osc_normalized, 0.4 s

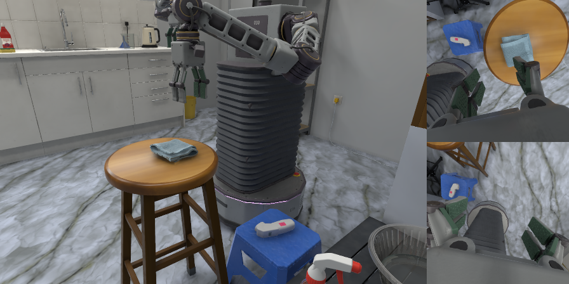R 508 6 1001, 0 0 -100, 0 -100 0, 112. L 672 334 887, 0 2 -100, 99 14 0, 69. Camera 1088 996 1052, -56 -74 -38, -80 60 1

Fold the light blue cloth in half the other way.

[0.001, 0.001, -0.001, 0.000, 0.000, 0.000, -1.00, -0.094, -0.026, 0.085, 0.000, 0.000, 0.000, -0.24]
